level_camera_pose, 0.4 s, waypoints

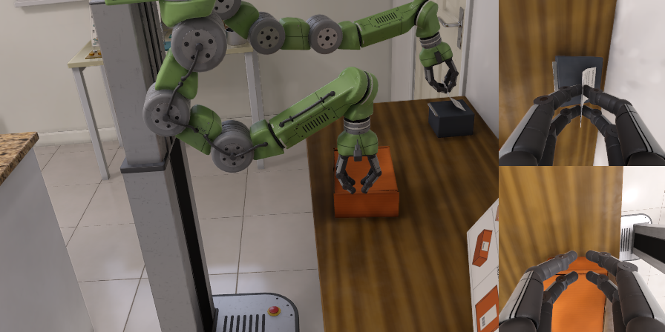R 188 724 1158, 0 100 0, -99 0 13, 12, tips 18 -14 146, 18 14 146, -18 14 147, -18 -14 147. L 541 697 1645, 32 95 -1, 95 -32 -2, 0, tips 18 5 145, 18 -5 146, -18 -6 146, -18 4 146. Base. Camera 849, -5 49 87, 99 11 0
R547681540500600500401500513012t500500500i500500500m500500500r500500500 L635674661532595499595468498000t500500500i500500500m500500500r500500500 B500500500

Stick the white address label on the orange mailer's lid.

Rr500499500 L641663661533594499594467498000t500481489i500529481m500530481r500469480
